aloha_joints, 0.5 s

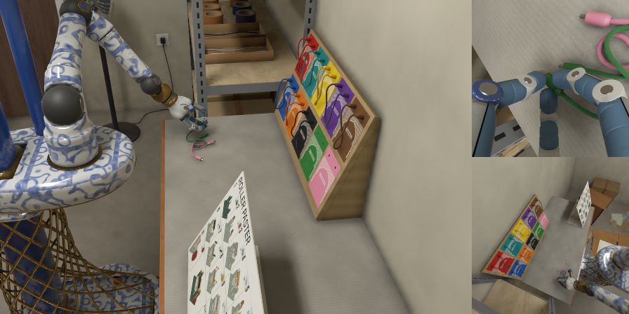R joints -91 57 -44 122 4 -12 -121, 455 313 48, 67 8 -74, -74 -8 -67, 9, tips 0 -14 147, 12 4 147, -11 4 146. Torso joints 586. Base. Camera 394 -1221 963, 10 81 -57, 99 -13 -1
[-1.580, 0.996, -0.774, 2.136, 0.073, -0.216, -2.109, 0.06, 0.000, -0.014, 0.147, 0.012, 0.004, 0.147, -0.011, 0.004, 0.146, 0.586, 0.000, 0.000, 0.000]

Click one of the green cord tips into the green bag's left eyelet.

[-1.618, 0.763, -0.890, 2.152, -0.044, -0.054, -2.169, 0.00, 0.000, -0.014, 0.146, 0.003, 0.003, 0.143, -0.001, 0.002, 0.142, 0.586, 0.000, 0.000, 0.000]
